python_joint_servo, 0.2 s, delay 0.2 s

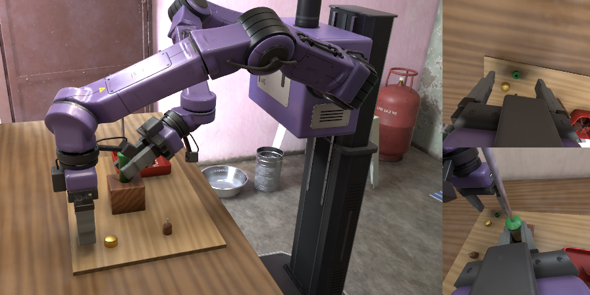R joints 113 -16 59 84 30 65 -88, 548 205 98, 82 28 -50, 33 -94 0, 21. L joints 119 21 20 60 -9 -76 30, 637 318 53, 0 -1 -100, 4 -100 1, 88. Torso joints 657. Base. Camera 633 1028 521, -31 -86 -41, -95 31 5
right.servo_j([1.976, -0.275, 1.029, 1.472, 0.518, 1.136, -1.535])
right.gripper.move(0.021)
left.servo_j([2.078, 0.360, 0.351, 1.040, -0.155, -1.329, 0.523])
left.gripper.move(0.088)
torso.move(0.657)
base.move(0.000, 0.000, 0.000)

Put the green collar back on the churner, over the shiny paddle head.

right.servo_j([1.974, -0.275, 1.028, 1.470, 0.517, 1.134, -1.534])
right.gripper.move(0.000)
left.servo_j([2.054, 0.352, 0.345, 1.038, -0.165, -1.304, 0.519])
left.gripper.move(0.048)
